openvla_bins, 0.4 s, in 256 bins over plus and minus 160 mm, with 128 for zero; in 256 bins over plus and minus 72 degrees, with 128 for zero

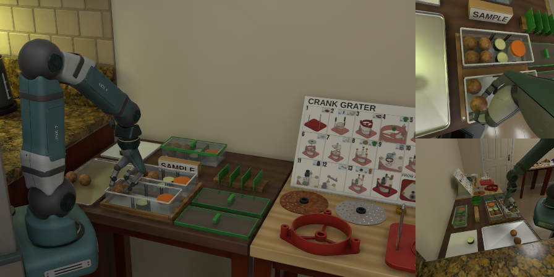R -266 145 1603, -56 82 11, 75 45 48, 18, tips 15 24 124, 15 69 125, 7 44 64. Base. Camera 797, -1 -93 -38

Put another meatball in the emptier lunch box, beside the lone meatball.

128 143 133 128 128 128 8 128 128 128 128 128 128 128 128 128 128 128 128
